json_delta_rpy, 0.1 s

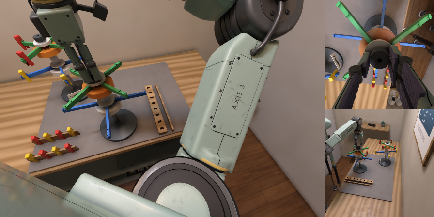R 440 303 311, 0 1 -100, -75 -67 -1, 31. Base. Camera 226 24 538, 56 19 -81, 33 -95 0

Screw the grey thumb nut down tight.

{"arm": {"rotation": {"roll": 0.0, "pitch": 0.0, "yaw": 0.4}, "grip": 0.36}}
